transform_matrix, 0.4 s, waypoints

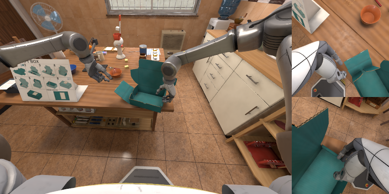R 581 -80 103, 20 53 -82, -22 -80 -56, 40, tips 14 22 134, 25 78 136, 6 78 135, -11 82 132. L 613 253 203, -1 -68 -73, -25 -70 67, 10, tips 15 -32 134, 17 -70 135, 7 -47 80, -10 -43 72. Base. Head 2 47. Camera 133 5 571, 68 2 -74, 4 -100 0
right matrix: 0.954 -0.220 0.204 0.581 -0.296 -0.795 0.529 -0.080 0.046 -0.565 -0.824 0.103; gripper: 0.040; thumb: 0.014 0.022 0.134; index: 0.025 0.078 0.136; middle: 0.006 0.078 0.135; ring: -0.011 0.082 0.132
left matrix: 0.969 -0.246 -0.013 0.613 -0.188 -0.705 -0.684 0.253 0.159 0.665 -0.729 0.203; gripper: 0.010; thumb: 0.015 -0.032 0.134; index: 0.017 -0.070 0.135; middle: 0.007 -0.047 0.080; ring: -0.010 -0.043 0.072
base: 0.000 0.000 0.000
head: 0.038 0.825

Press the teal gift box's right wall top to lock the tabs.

right matrix: 0.953 -0.219 0.209 0.581 -0.299 -0.789 0.536 -0.079 0.048 -0.574 -0.818 0.096; gripper: 0.054; thumb: 0.014 0.021 0.134; index: 0.025 0.092 0.136; middle: 0.007 0.091 0.138; ring: -0.011 0.084 0.132
left matrix: 0.969 -0.246 -0.013 0.614 -0.188 -0.705 -0.684 0.253 0.159 0.665 -0.729 0.203; gripper: 0.031; thumb: 0.012 -0.015 0.137; index: 0.018 -0.088 0.138; middle: 0.006 -0.049 0.101; ring: -0.011 -0.042 0.086
